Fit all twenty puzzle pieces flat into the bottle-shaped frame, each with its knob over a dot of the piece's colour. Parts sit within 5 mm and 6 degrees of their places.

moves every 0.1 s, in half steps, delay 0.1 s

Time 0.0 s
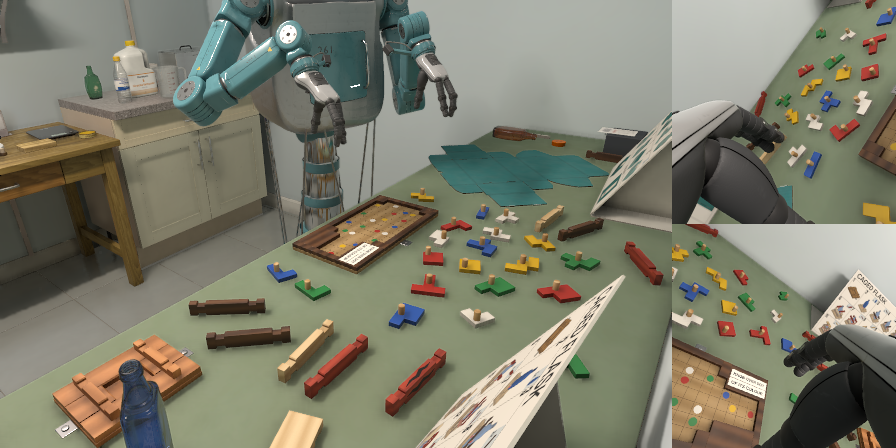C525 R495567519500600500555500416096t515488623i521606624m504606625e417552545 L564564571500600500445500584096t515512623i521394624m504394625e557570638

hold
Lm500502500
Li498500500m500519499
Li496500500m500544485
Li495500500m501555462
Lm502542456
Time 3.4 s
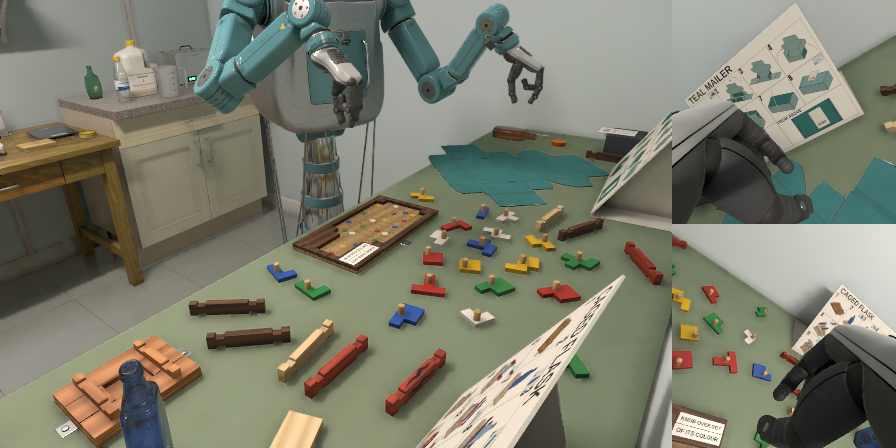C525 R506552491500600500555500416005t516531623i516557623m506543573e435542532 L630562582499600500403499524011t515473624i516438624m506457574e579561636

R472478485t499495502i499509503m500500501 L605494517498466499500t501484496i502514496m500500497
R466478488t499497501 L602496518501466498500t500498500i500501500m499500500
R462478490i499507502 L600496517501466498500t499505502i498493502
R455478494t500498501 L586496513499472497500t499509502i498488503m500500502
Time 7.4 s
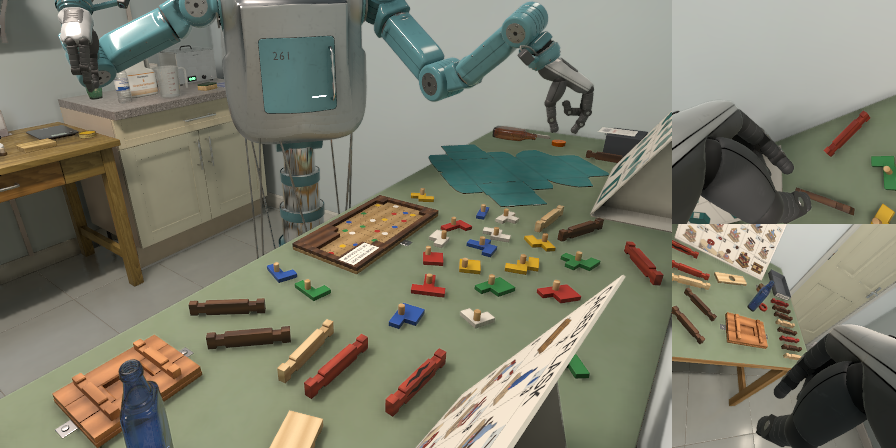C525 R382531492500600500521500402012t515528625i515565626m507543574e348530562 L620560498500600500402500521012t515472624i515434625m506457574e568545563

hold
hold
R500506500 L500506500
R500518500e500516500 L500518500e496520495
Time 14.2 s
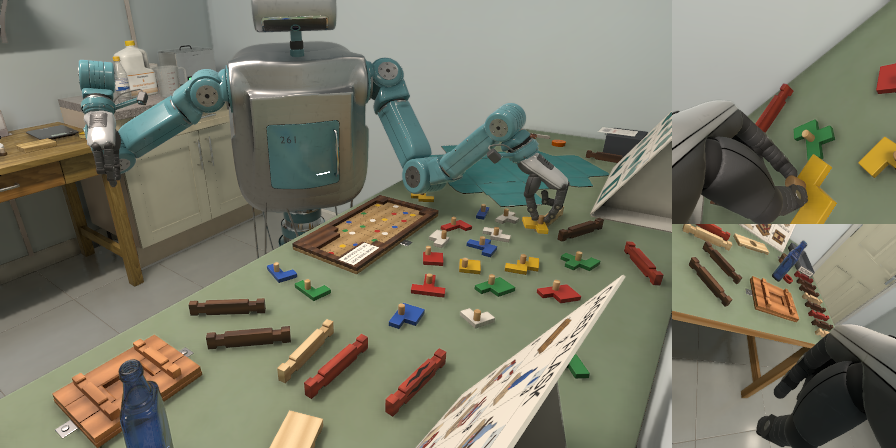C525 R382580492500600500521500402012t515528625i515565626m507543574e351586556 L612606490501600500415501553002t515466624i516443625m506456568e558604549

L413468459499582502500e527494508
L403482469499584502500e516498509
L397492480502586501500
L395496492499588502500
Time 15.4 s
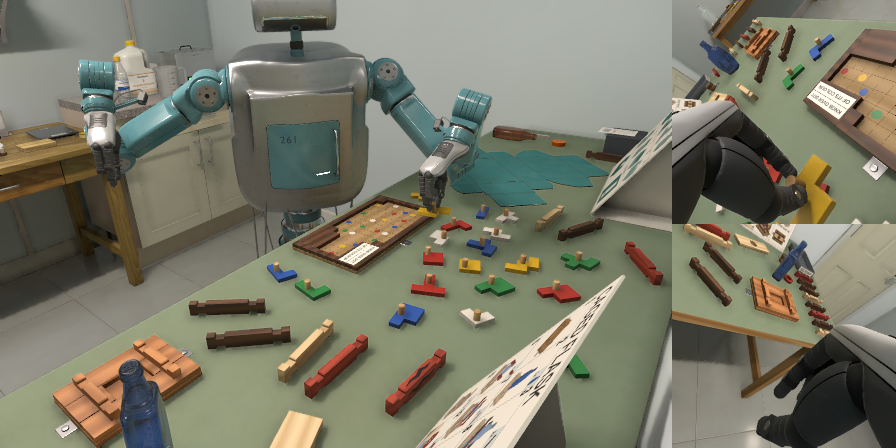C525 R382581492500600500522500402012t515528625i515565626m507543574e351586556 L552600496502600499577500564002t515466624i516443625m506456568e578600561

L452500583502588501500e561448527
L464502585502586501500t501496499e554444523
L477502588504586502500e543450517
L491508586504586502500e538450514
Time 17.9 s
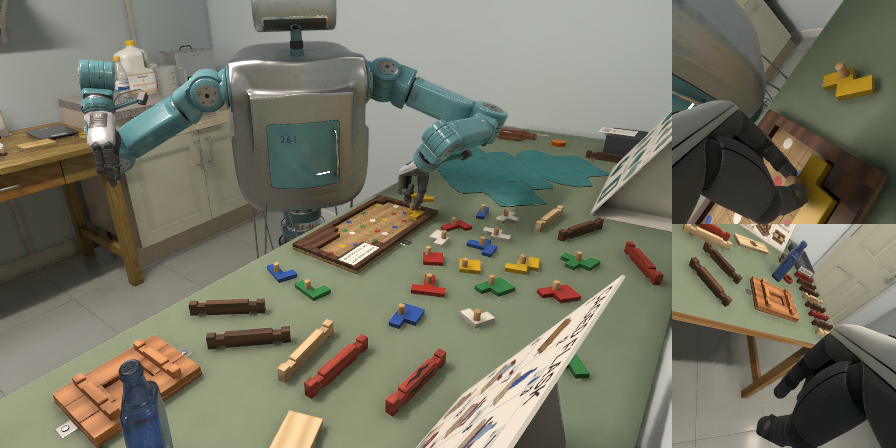C525 R382580492500600500521500402012t515528625i515565626m507543574e351586556 L549619538500600499555500416002t515466624i516443625m506456568e600575572

L503506499
hold
hold
hold
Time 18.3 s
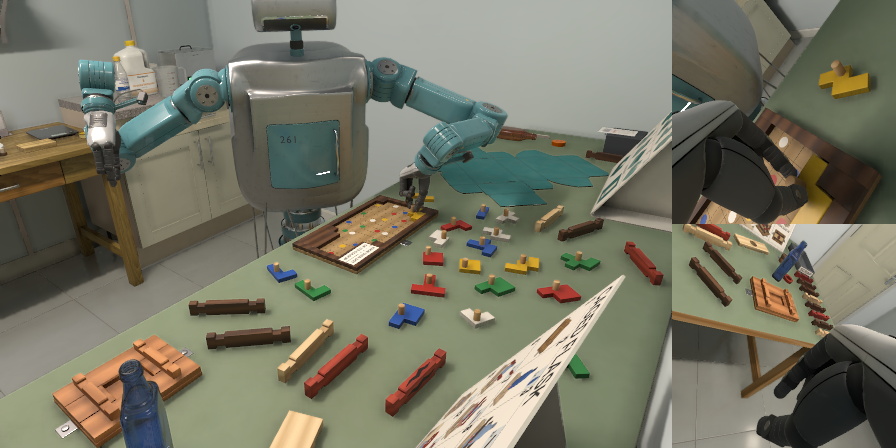C525 R382580492500600500522500402012t515528625i515565626m507543574e351586556 L549620538500600499555500416002t515466624i516443625m506456568e600575572

Lt500498500i500501500
Lt500499500i500501500
Lt500501500i500499500
Lt500502500i500498500
Lt500503500i500497500
Lt500503500
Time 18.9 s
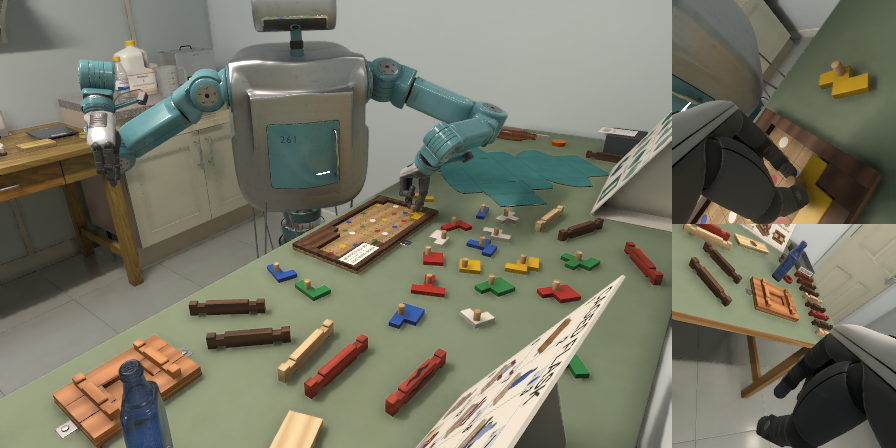C525 R382580492500600500522500402012t515528625i515565626m507543574e351586556 L549620538500600499555500416004t515468624i516441626m506456568e600575572

Lt500504500i499494500m500500502
hold
Lm500499503
Lm500500502
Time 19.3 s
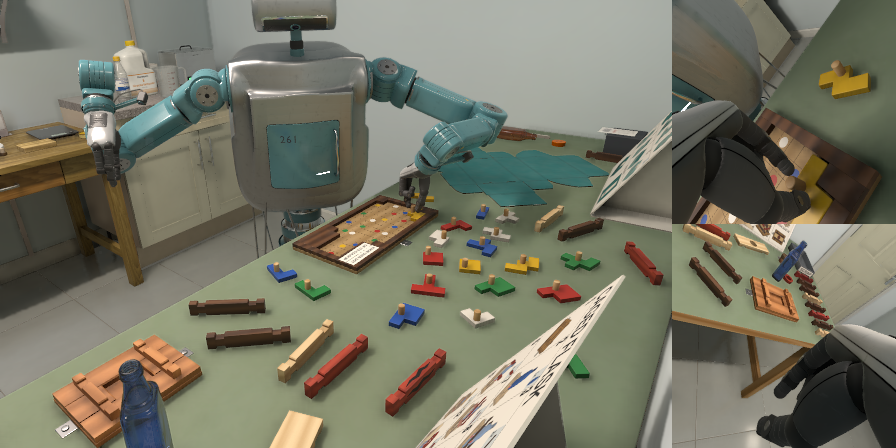C525 R382580492500600500521500402012t515528625i515565626m507543574e351586556 L549620538500600499555500416011t515472624i515436625m507456570e600575572

L500488500m500500502
L500466500m500500502
L511456492500490500500m500500502
L532466479500470500500
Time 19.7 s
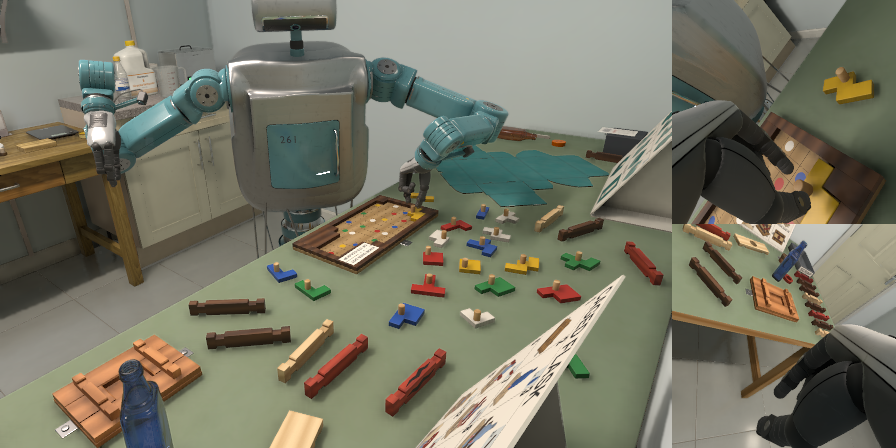C525 R382580492500600500521500402012t515528625i515565626m507543574e351586556 L550616538500600499555499417012t515472624i515434626m507456572e601574572

L552482467502452501500m500500502
L564492458502438501500
L569502454500434500500
L567510453498434499500
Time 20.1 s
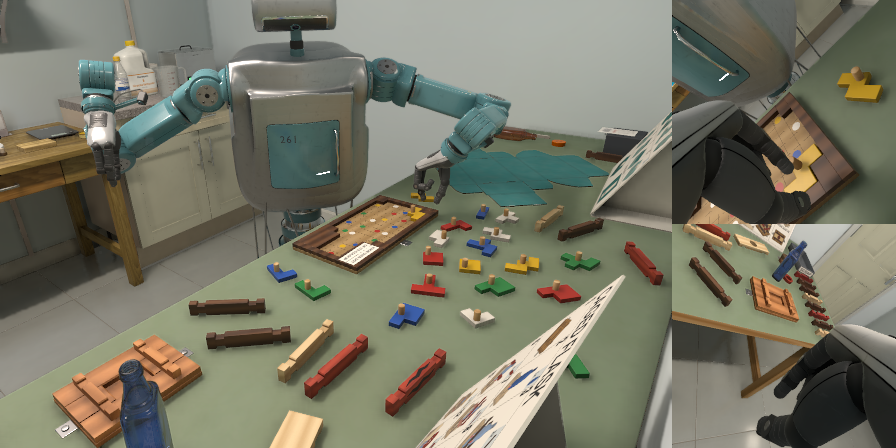C525 R382580492500600500522500402012t515528625i515565626m507543574e351586556 L561612530500600500582500443012t515472624i515434626m507456574e604570577

L559516459500444500500
L546520471500458500500
L529516481500474500500
L511508492499488497500
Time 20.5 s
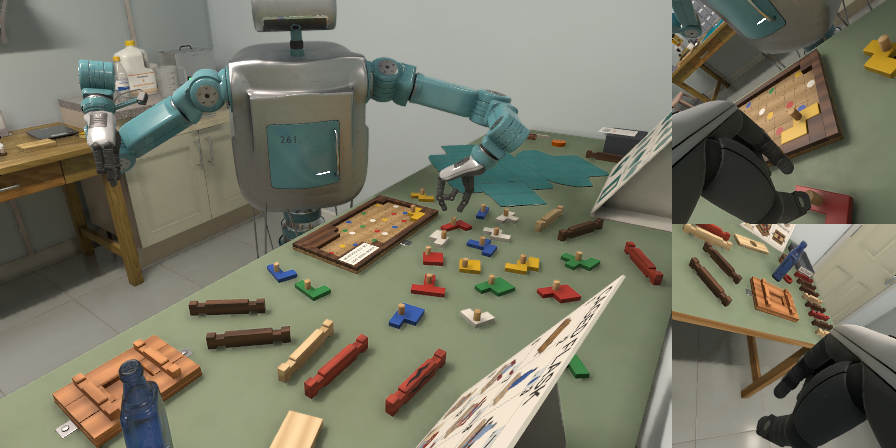C525 R382580492500600500522500402012t515528625i515565626m507543574e351586556 L572616523499600500597501477012t515472624i515434626m507456574e605568582

hold
L500500500
hold
L500508500t500496500i500506500
L498522499
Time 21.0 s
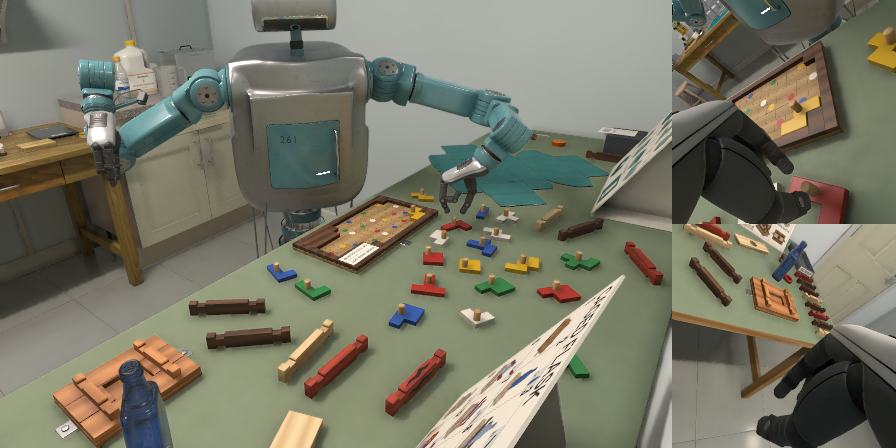C525 R382580492500600500521500402012t515528625i515565626m507543574e351586556 L573616522500600500598500479012t515472624i515434626m507456574e606568583

L498530499t500496500i501506500e500502500
L500528500t500496500i501506500
L500518500i501506500
Lt500497501i501506500
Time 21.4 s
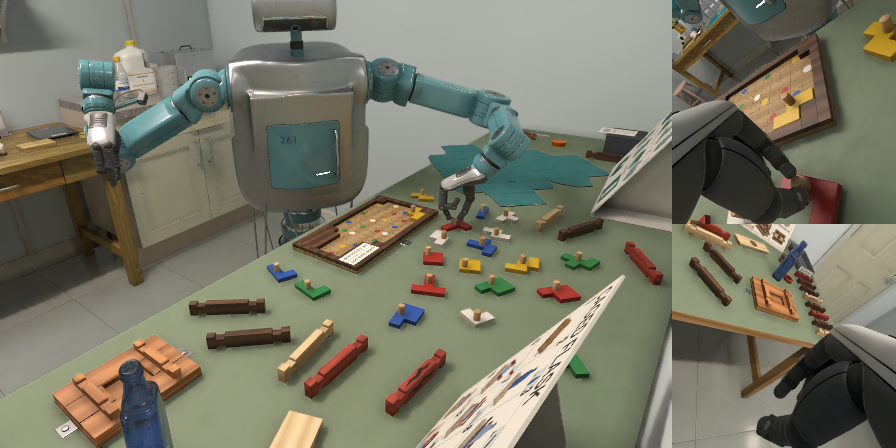C525 R382581492500600500522500402012t515528625i515565626m507543574e351586556 L573621522500600500598500479004t515468624i516441626m507456574e605569582

L500502500t500499500i500504499
Lt501497499i501505498m500500497
Lt501496498
Li501503498m500500497
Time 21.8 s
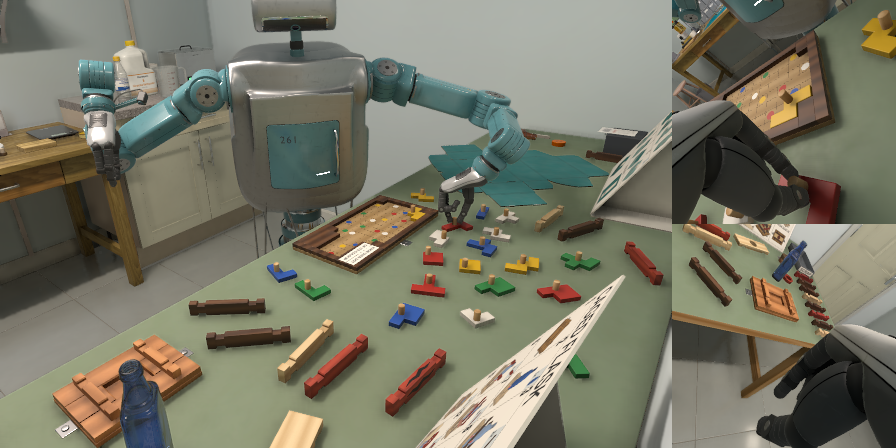C525 R382580492500600500521500402012t515528625i515565626m507543574e351586556 L573622522500600500598500479003t515468625i516444626m507456574e605569582

Lt500496499i500503499m500500497
L500484500
L500456500
L485444494499490502500
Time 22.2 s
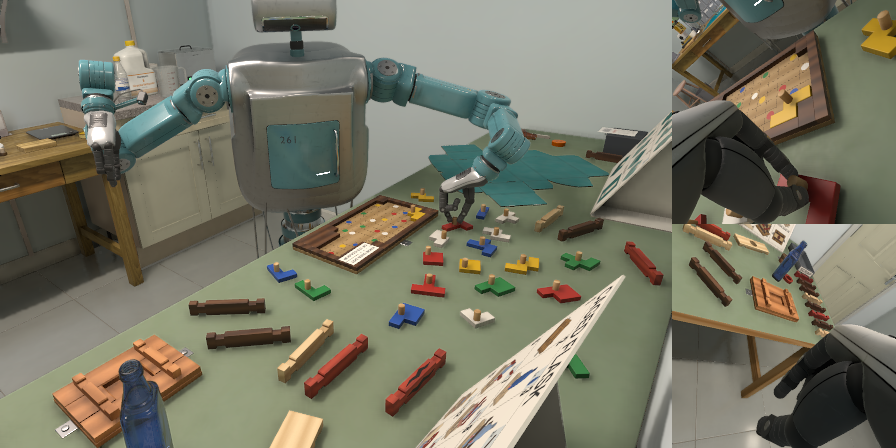C525 R382580492500600500521500402012t515528625i515565626m507543574e351586556 L573621522500600500598500479002t515467624i516443626m507456570e605569583

L461454483500472500500
L437468470500454500500
L420476463500440500500
L410484460499434502500
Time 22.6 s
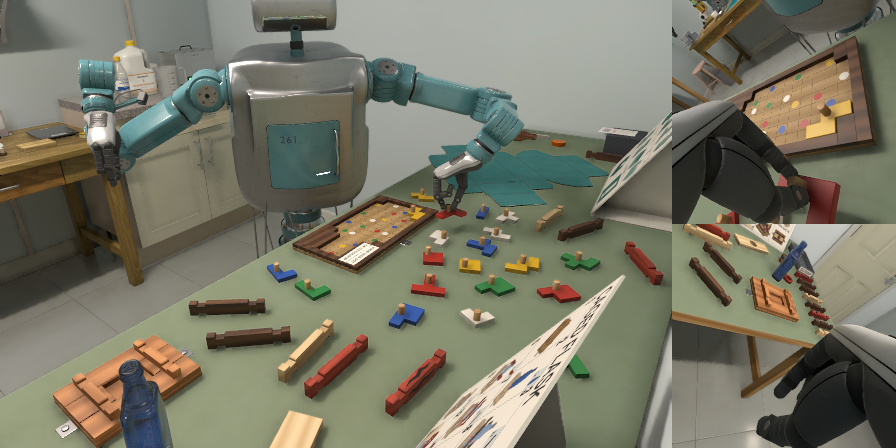C525 R382580492500600500521500402012t515528625i515565626m507543574e351586556 L566611519501600500600499498002t515467624i516444626m507456569e606567583

L407492458499432502500
L407498458500430500500
L405500457500430500500
L405500457499432502500
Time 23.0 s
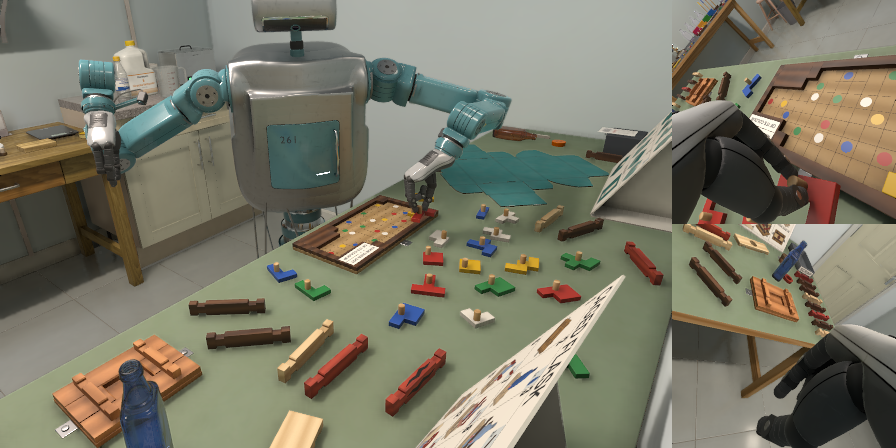C525 R382580492500600500521500402012t515528625i515565626m507543574e351586556 L546609510501600501589499546002t515467624i516444626m507456569e605569579

L405500457499432502500
L405500457497430501500
L405500457497430501500e429538401
L405502457497430501500e409536395
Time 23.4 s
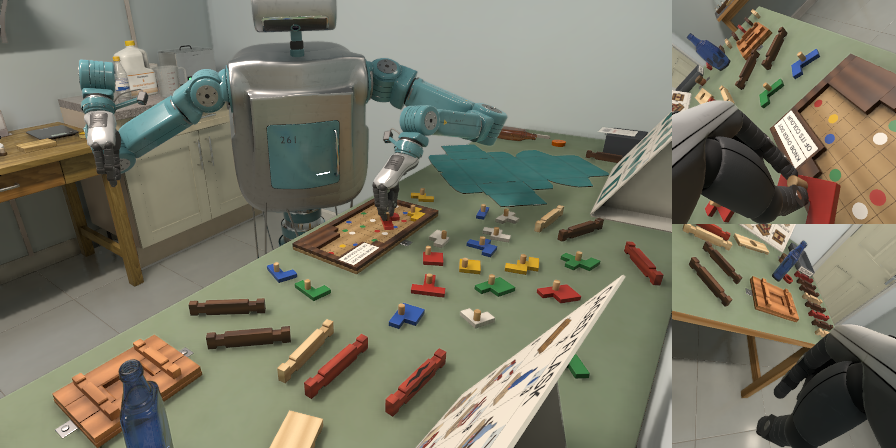C525 R382580492500600500521500402012t515528625i515565626m507543574e351586556 L527609501501600501556499583002t515467624i516444626m507456569e597576564

L406504455498430499500
L411510458500434500500
L422514464500442500500
L439518473498454499500
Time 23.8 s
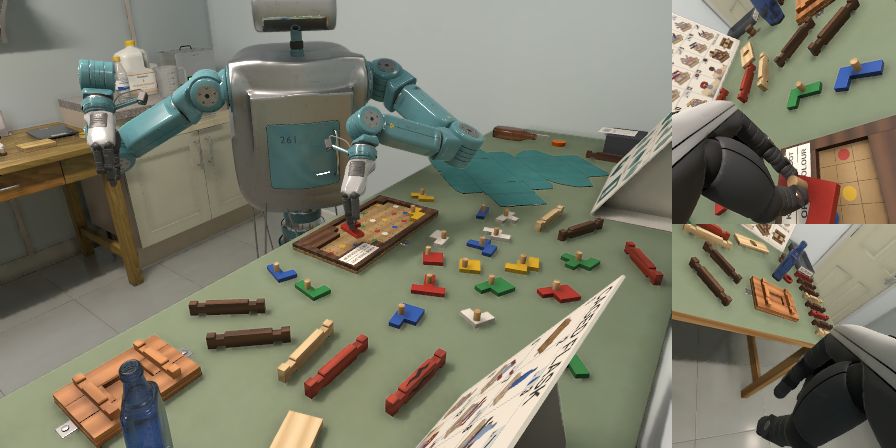C525 R382580492500600500521500402012t515528625i515565626m507543574e351586556 L505611491500600501505499600002t515467624i516444626m507456569e569584539

L460516482498468499500
L477516492500482500500
L490518497
L498518499
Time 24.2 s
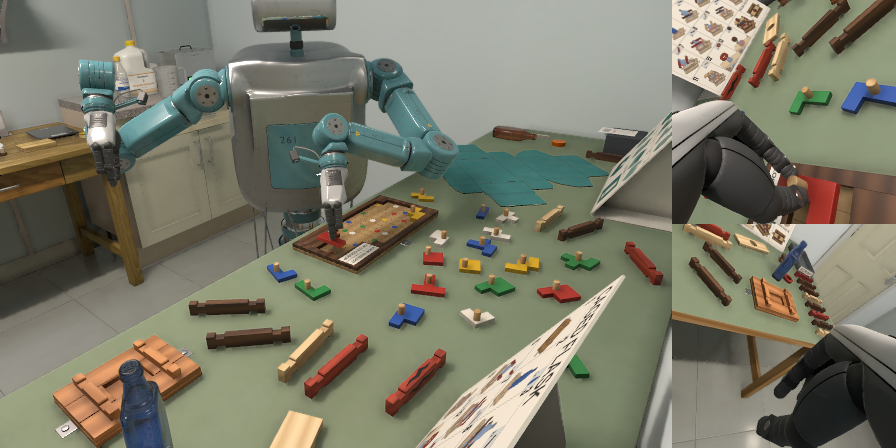C525 R382580492500600500521500402012t515528625i515565626m507543574e351586556 L497614488500600500485499599002t515467624i516444626m507456569e560586536

L502516501
L502512501
L500506500
hold
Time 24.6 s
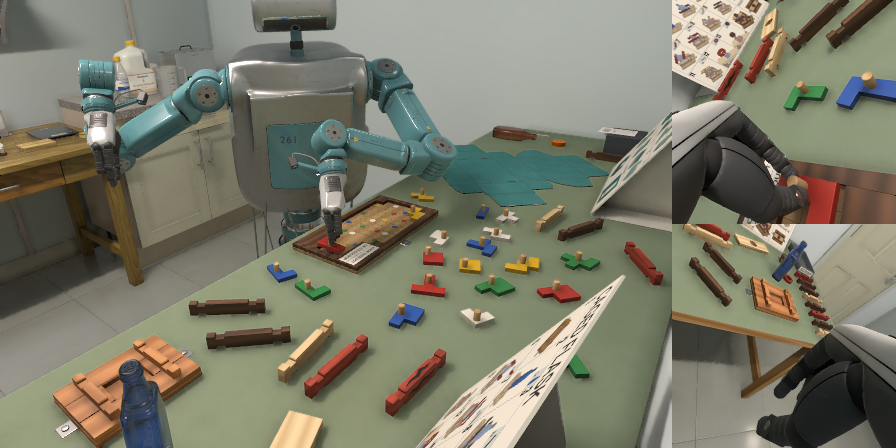C525 R382580492500600500522500402012t515528625i515565626m507543574e351586556 L497617488500600500484500599002t515467624i516444626m507456569e560588537

hold
hold
L501502503496502500500
L500504504
L500508504496500500500
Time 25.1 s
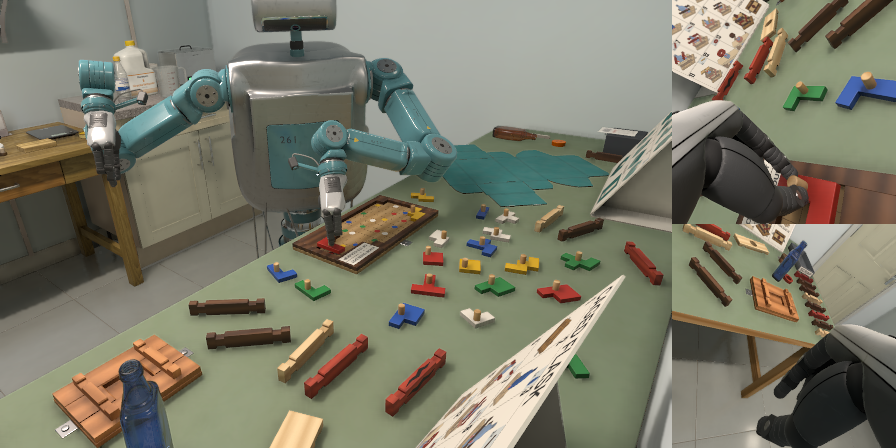C525 R382580492500600500521500402012t515528625i515565626m507543574e351586556 L497617488500600499485501599002t515467624i516444626m507456569e560588537

L499510502
L498510499
L497510496
Le499496497
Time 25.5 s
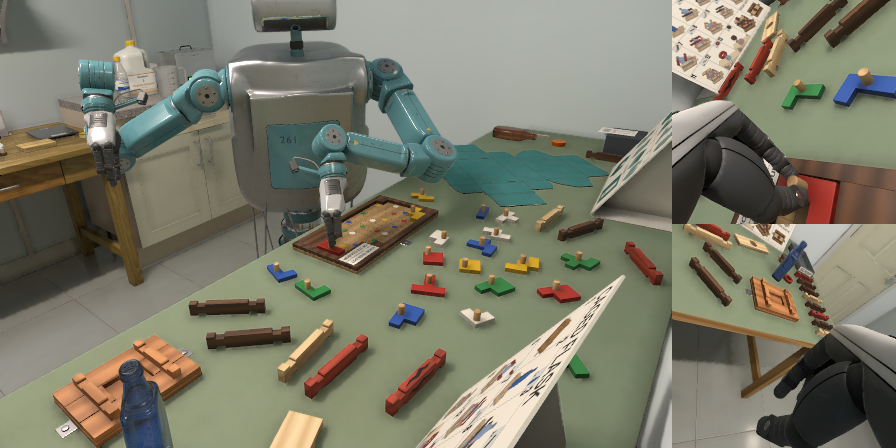C525 R382580492500600500521500402012t515528625i515565626m507543574e351586556 L497619488500600497485503599002t515467624i516444626m507456569e561589538

L498504499
hold
hold
hold
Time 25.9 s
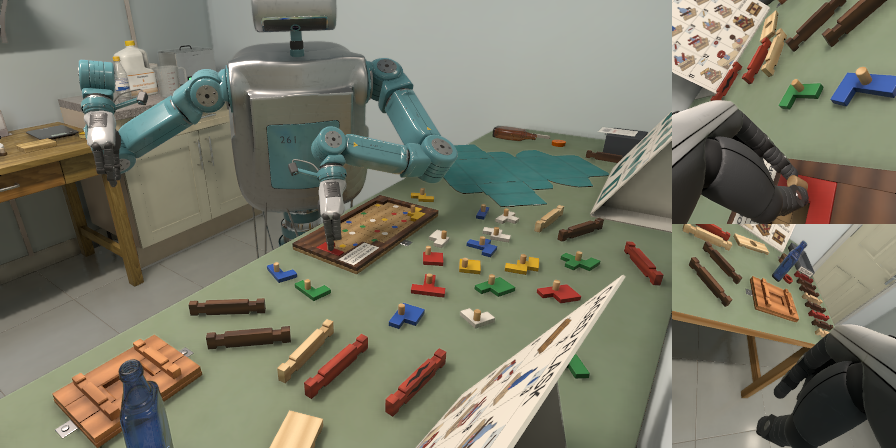C525 R382580492500600500521500402012t515528625i515565626m507543574e351586556 L497620488500600497485503599002t515467624i516444626m507456569e561589538

Lt500498499i500502499m500500499
Lt500501500i500501500m500500499
Li500499500m500500501
Lt500502500i500498500m500500501
Lt500502500i500497500
Lt500503500i499497500
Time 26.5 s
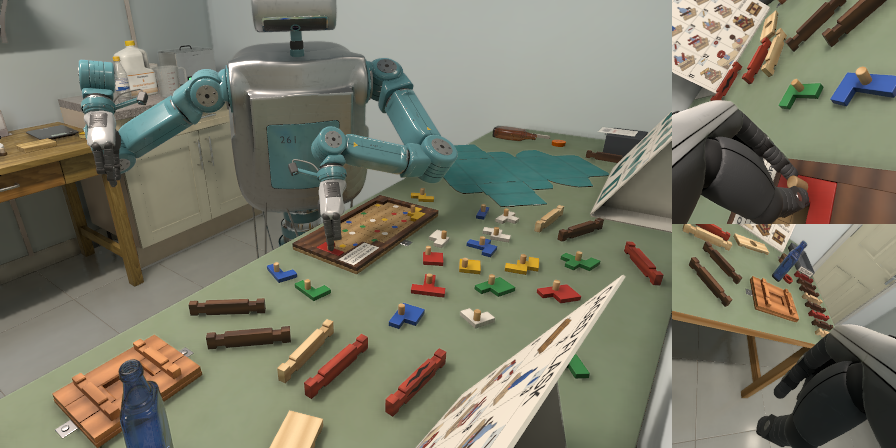C525 R382580492500600500521500402012t515528625i515565626m507543574e351586556 L497620488500600497485503599004t515469624i516442626m507456570e561589538

Lt500505500i499492500m500500501
Lt500503500m500500502
Lt501501500
Lt500499500m499500502
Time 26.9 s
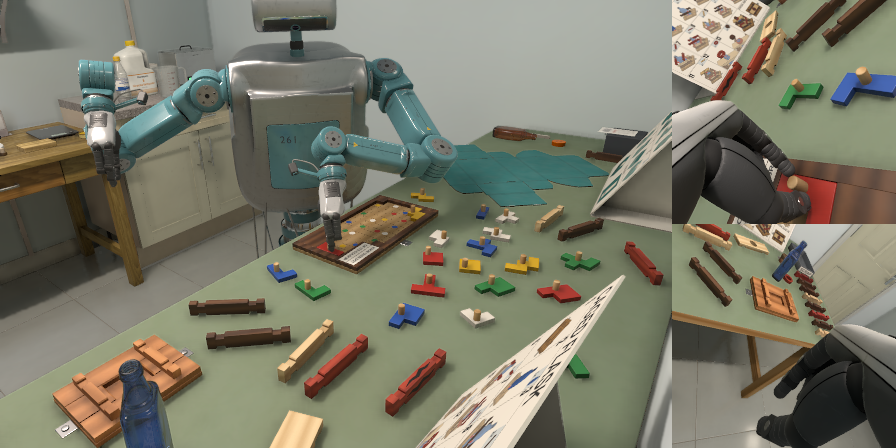C525 R382580492500600500522500402012t515528625i515565626m507543574e351586556 L497620488500600497485503599012t515473624i515436626m507456571e561589538

L500488500m499500502
L500466500
L517456498
L547466494m500500501
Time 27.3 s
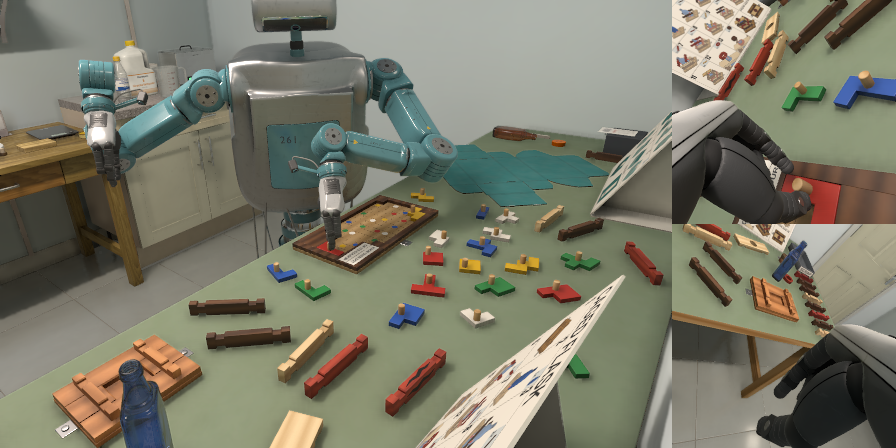C525 R382580492500600500521500402012t515528625i515565626m507543574e351586556 L497617488500600497485503599012t515472624i515434626m506456573e560588537

L577482490
L596492487502498501500e575482534
L604498486
L606498486
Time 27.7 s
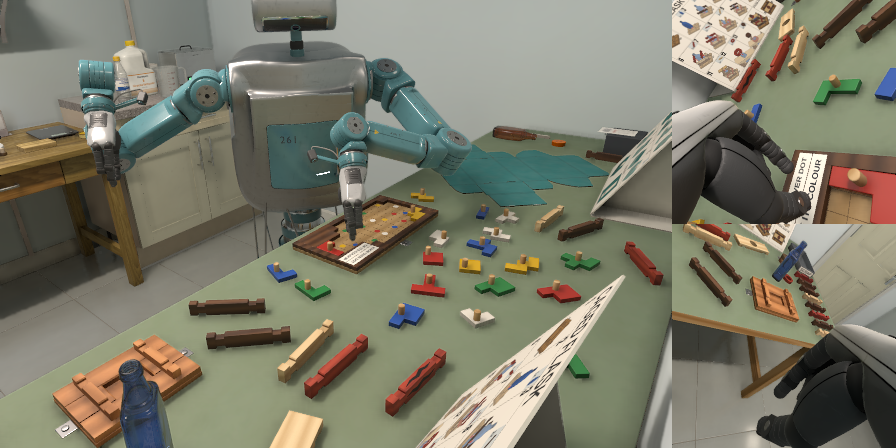C525 R382581492500600500522500402012t515528625i515565626m507543574e351586556 L511612486500600498484502599012t515472624i515434626m506456574e572584541

L606500486
L606500486
L606500486501498498500
L606500486e551472549
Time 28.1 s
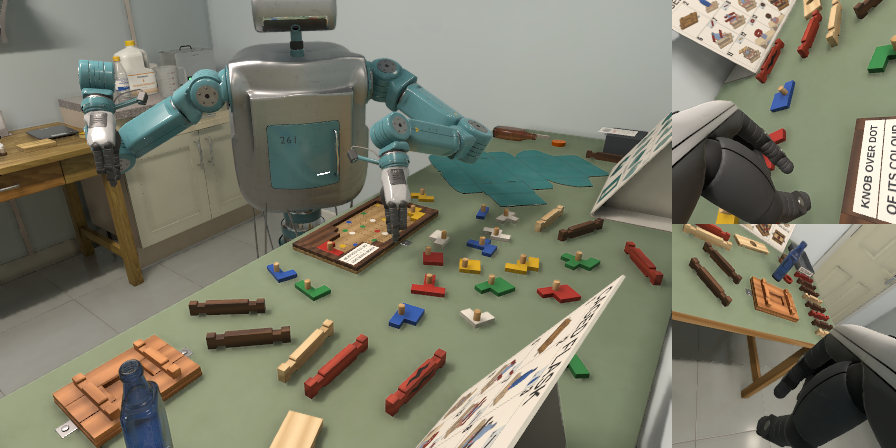C525 R382580492500600500522500402012t515528625i515565626m507543574e351586556 L533612483499600498484502599012t515472624i515434626m506456574e586581552

L606500486
L606500486
L604500485502498501500
L604500485
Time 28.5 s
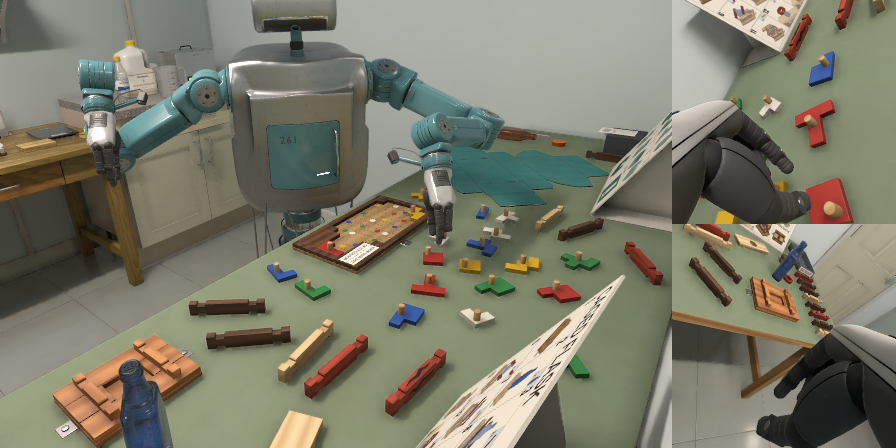C525 R382580492500600500522500402012t515528625i515565626m507543574e351586556 L556612480500600499483501599012t515472624i515434626m506456574e596576562

L606500486
L605502487
L604506486
L602510485
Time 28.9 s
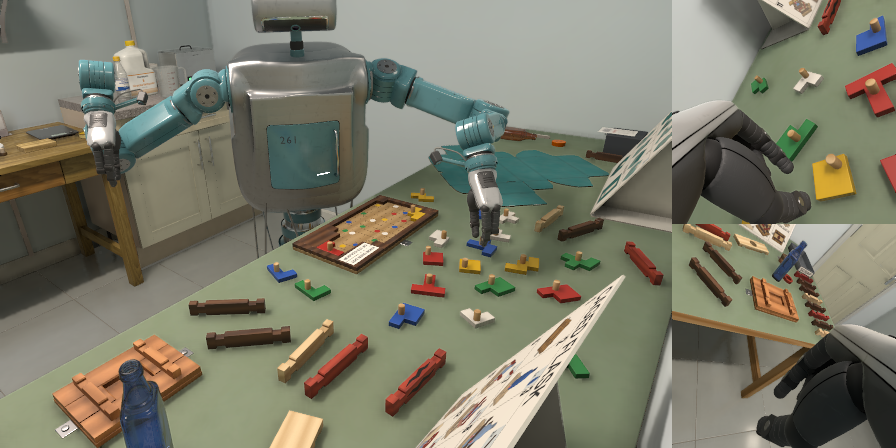C525 R382580492500600500522500402012t515528625i515565626m507543574e351586556 L579612477500600500483500598012t515472624i515434626m506456574e600572569

L589516488501498498500
L567518491e502494501
L540516494
L520508497
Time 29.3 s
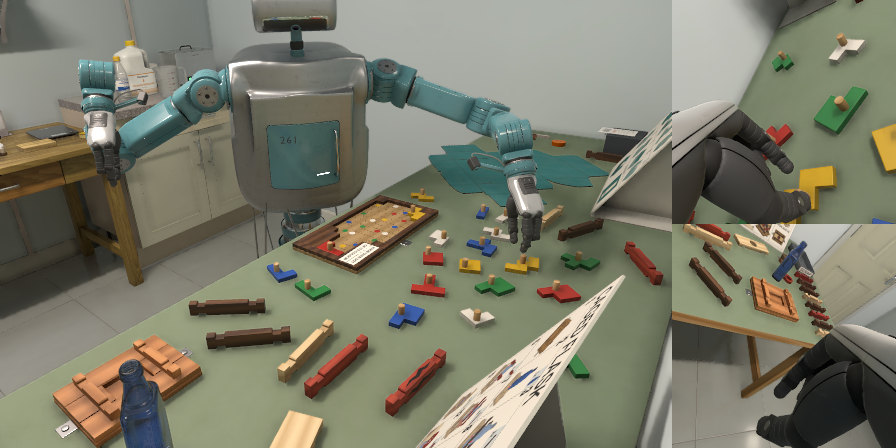C525 R382580492500600500522500402012t515528625i515565626m507543574e351586556 L597615474500600500482500598012t515472624i515434626m506456574e601571570

hold
hold
hold
L497514501t500495500i500507500
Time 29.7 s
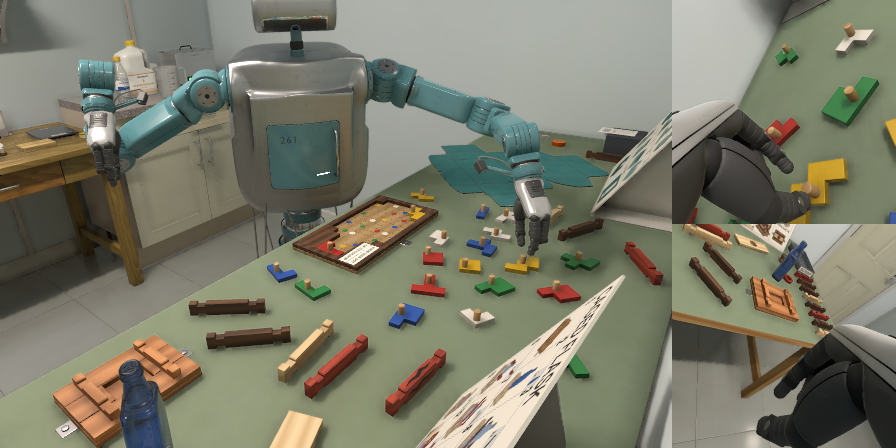C525 R382580492500600500521500402012t515528625i515565626m507543574e351586556 L600616474500600500482500598012t515472624i515434626m506456574e601571570

L497528501
L500530500t500495500i501507499
L500524500t500496500i501507499
L500514500t500496500i501506500
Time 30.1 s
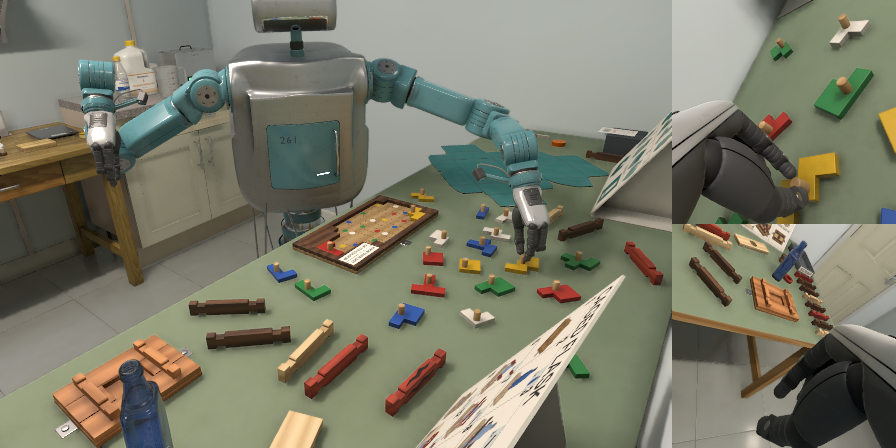C525 R382580492500600500522500402012t515528625i515565626m507543574e351586556 L599621474500600500482500598004t515467624i516441625m506456574e601573570

Lt500500499i500501500
Lt500497499i500503499m500500499
Li500503498m500500497
Lt501494499i501505499
Li501504499m500500497
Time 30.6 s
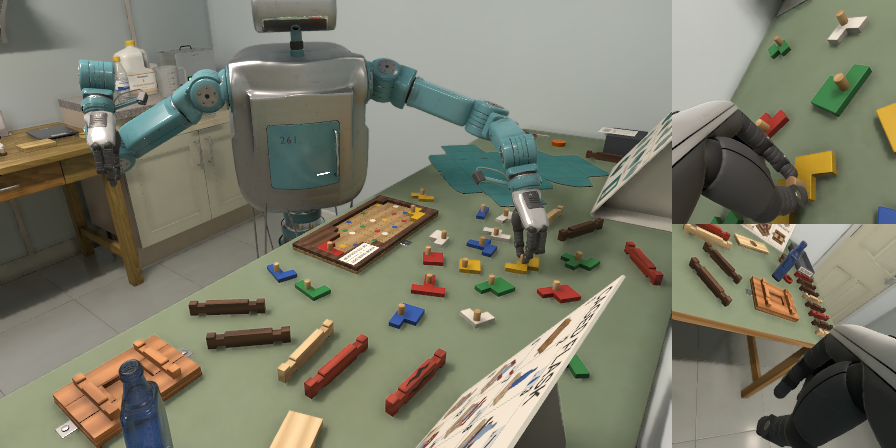C525 R382580492500600500521500402012t515528625i515565626m507543574e351586556 L599622474500600500482500598002t515466624i516443625m506456572e601573570

L500496500m500500497
L500472500
L496446500500502500500
L469444506500518500500
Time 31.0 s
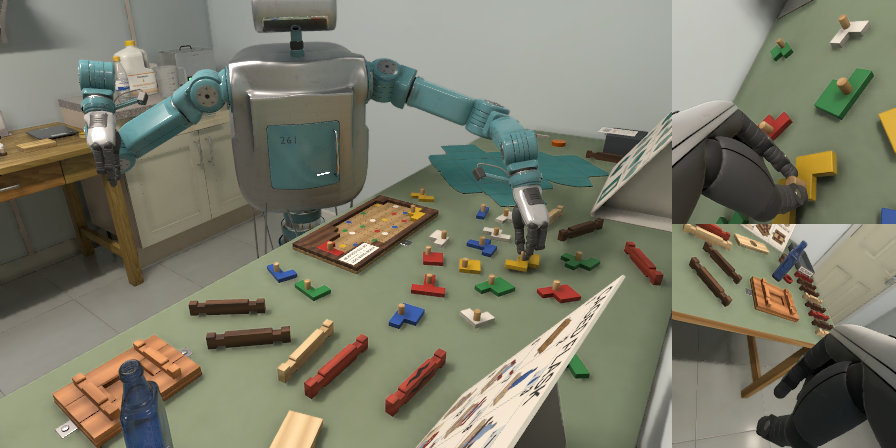C525 R382580492500600500522500402012t515528625i515565626m507543574e351586556 L599618474500600500482500598001t515466624i516443626m506456569e601572570

L437458515500536500500
L412472522500550500500
L397480525500556500500
L390490526501560503500
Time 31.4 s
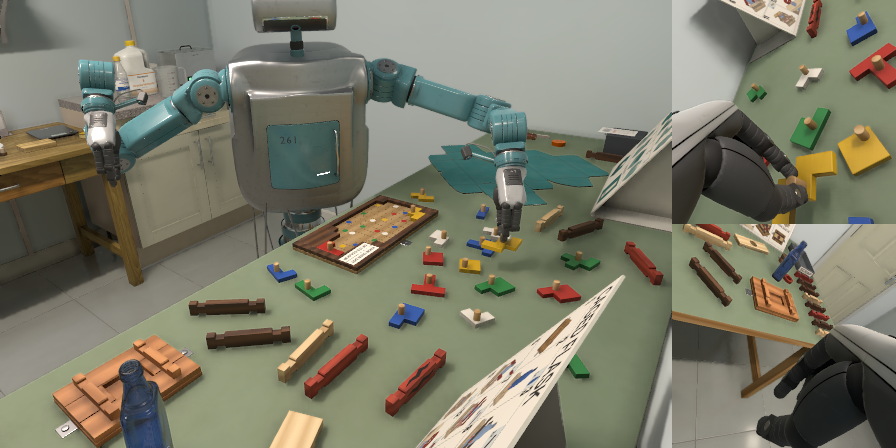C525 R382580492500600500522500402012t515528625i515565626m507543574e351586556 L585610477501600500510500600001t515466624i516443626m506456569e602570571

L387496527501562503500e495502488
L387500527500564500500e492504482
L387498527500564500500
L387500527502562501500
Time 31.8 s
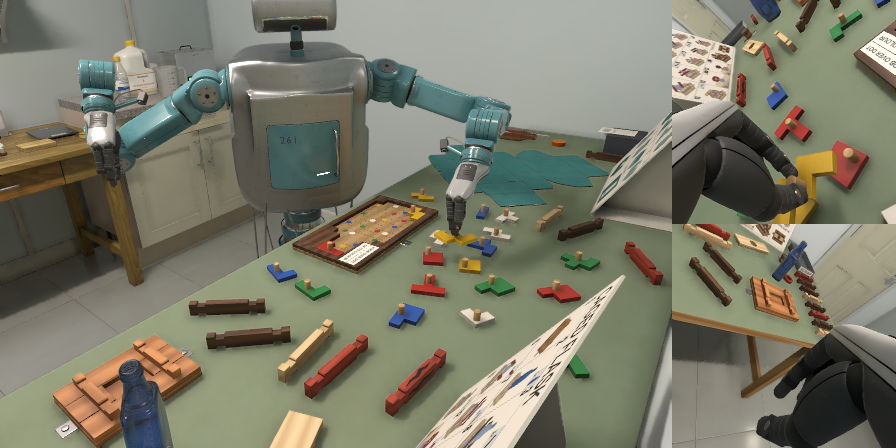C525 R382580492500600500521500402012t515528625i515565626m507543574e351586556 L558609484501600499557500582001t515466624i516443626m506456569e600571568

L389500528502562501500
L390500526500562500500
L390500526500562500500
L389502528502562501500
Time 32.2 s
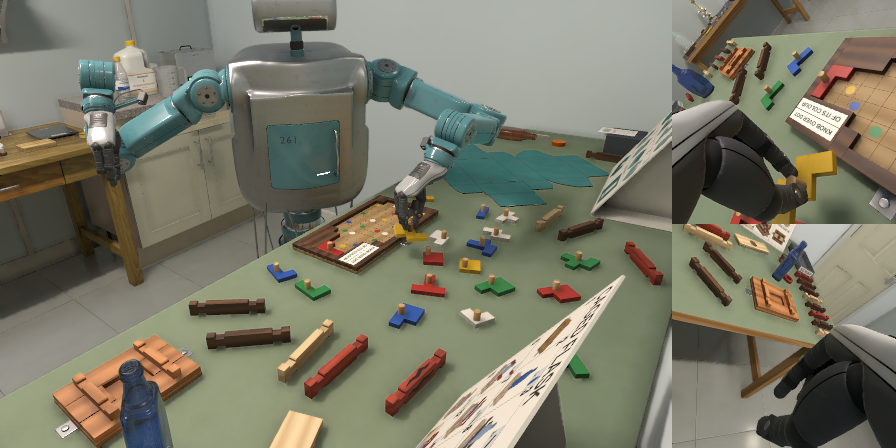C525 R382580492500600500521500402012t515528625i515565626m507543574e351586556 L538609489501600499585500553001t515466624i516443626m506456569e596574561

L389502528502562501500
L390504526502560501500e443508437
L398506524499558502500
L418510521499546502500
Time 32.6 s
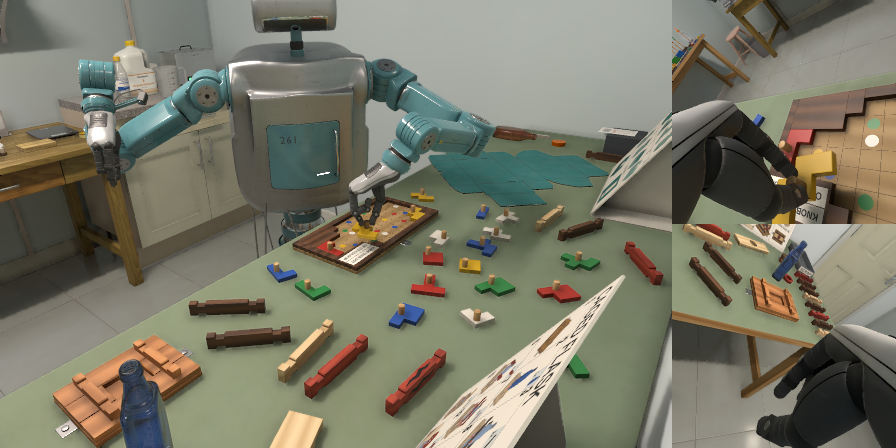C525 R382580492500600500521500402012t515528625i515565626m507543574e351586556 L514610495500600500599500510001t515466624i516443626m506456569e585577548

L441514516500532500500
L468510508500518500500
hold
L500500500
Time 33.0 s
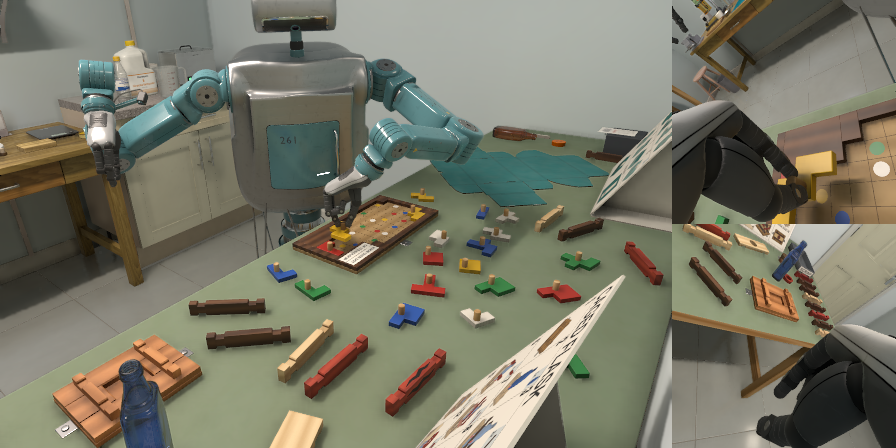C525 R382580492500600500521500402012t515528625i515565626m507543574e351586556 L503612497500600499599500489001t515466624i516443626m506456569e576578541

hold
L500502500
L500514500503500504500
L501526498
L501526498503498504500
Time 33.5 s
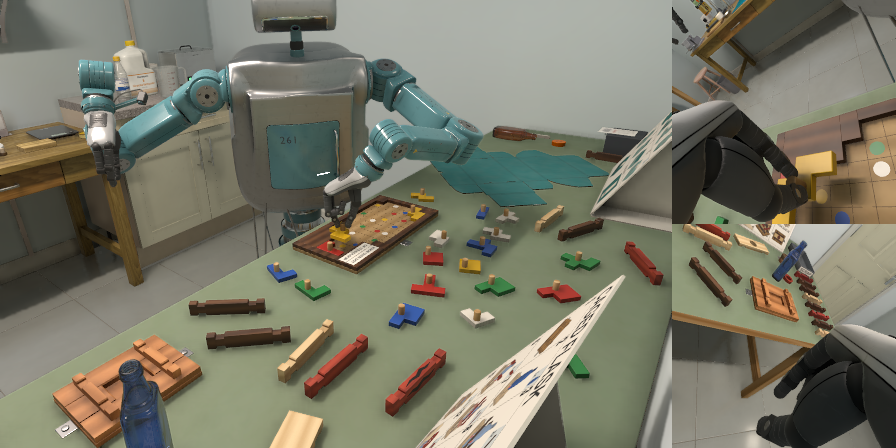C525 R382580492500600500521500402012t515528625i515565626m507543574e351586556 L503613497499600500599501489001t515466624i516443626m506456569e576579541

L500520500
hold
hold
hold
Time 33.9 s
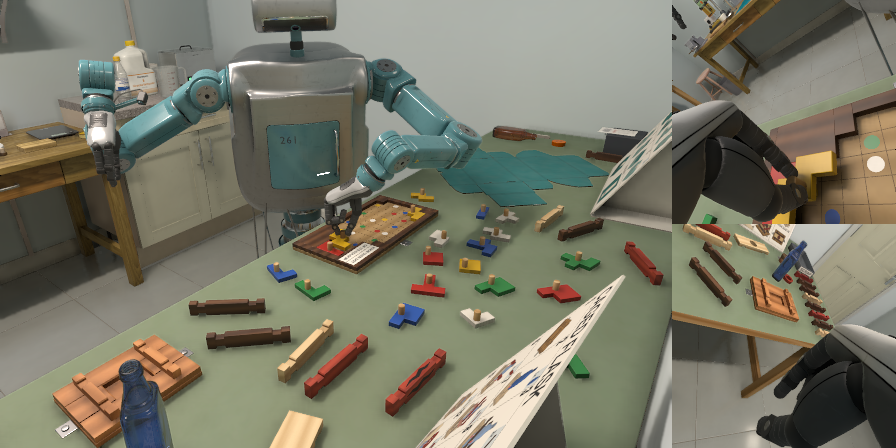C525 R382580492500600500521500402012t515528625i515565626m507543574e351586556 L503617497497600501599503490001t515466624i516443626m506456569e576582542

L500500500
L500502500499502502500
L501504498
L501508498
L498510499
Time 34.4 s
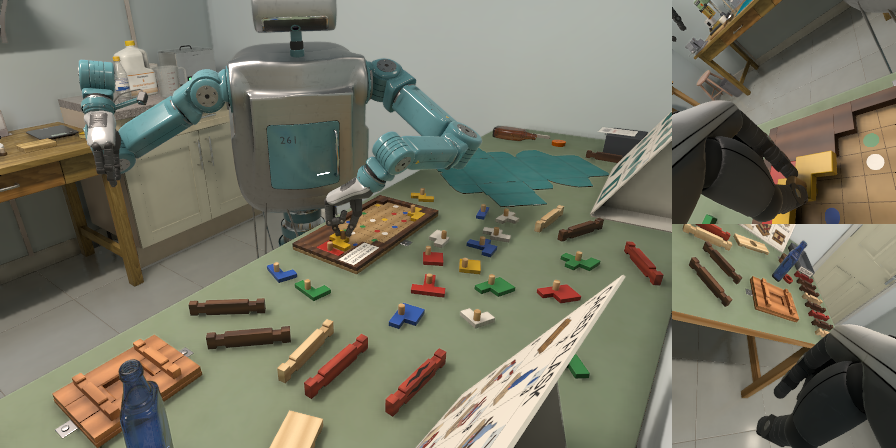C525 R382580492500600500521500402012t515528625i515565626m507543574e351586556 L503618497497600501599503489001t515466624i516443626m506456569e576582542

L497512501500498500500
L497508501
L498506499
hold
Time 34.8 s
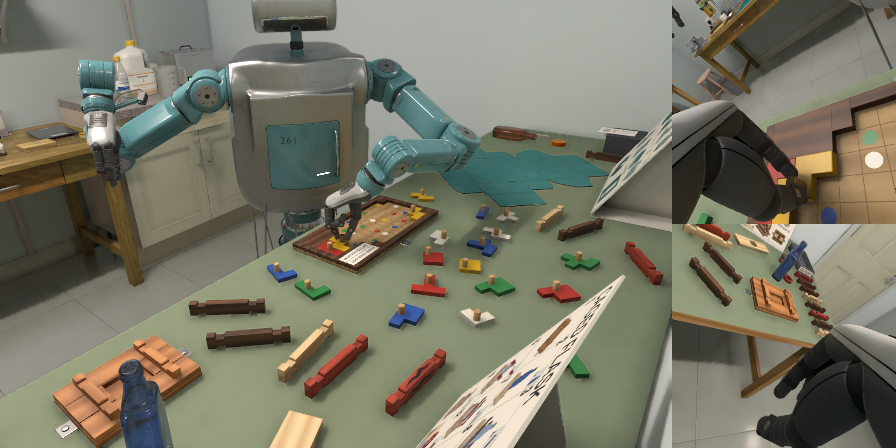C525 R382580492500600500522500402012t515528625i515565626m507543574e351586556 L503620497497600501599503490001t515466624i516443626m506456569e576583543

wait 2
Lt500498500i500503499
Lt501500500i500501500
Lt500501500i500499500
Lt500502500i500498500
